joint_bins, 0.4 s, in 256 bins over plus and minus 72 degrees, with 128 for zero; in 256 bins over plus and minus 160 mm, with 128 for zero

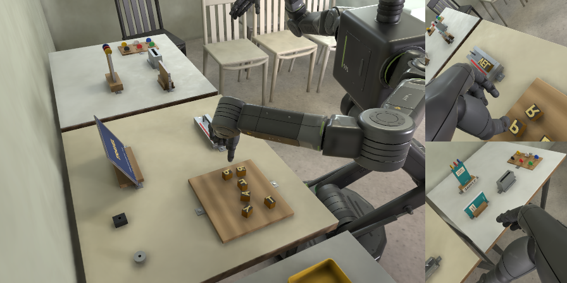R joints 12 68 49 130 -95 102 -87, 366 -381 290, 40 64 -66, 68 -69 -25, 96, tips 15 -12 123, 21 106 124, 4 106 125, -13 107 122, -28 104 102. L joints 102 46 -100 81 129 -67 -67, 522 185 88, -1 0 -100, 6 100 0, 21, tips 15 -22 124, 15 -72 125, 6 -43 74, -10 -40 66, -22 -39 60. Torso joints 217. Base. Camera 665 871 694, -11 -77 -63, -99 14 0

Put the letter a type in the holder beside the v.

128 128 128 128 128 128 128 255 128 128 128 128 128 128 128 128 128 128 128 128 128 128 128 130 137 125 130 129 132 150 55 128 128 128 128 128 128 128 128 128 128 128 128 128 128 128 128 128 128 128
